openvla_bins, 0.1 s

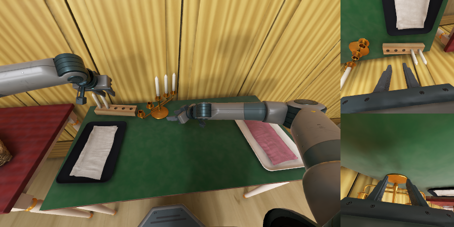R 14 12 785, -55 9 83, -68 53 -50, 60. L -316 -100 636, -6 14 99, -99 8 -7, 36. Base. Camera 640, 0 -68 -73

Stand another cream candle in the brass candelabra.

128 128 128 128 128 128 119 114 127 141 128 125 125 73 128 128 128
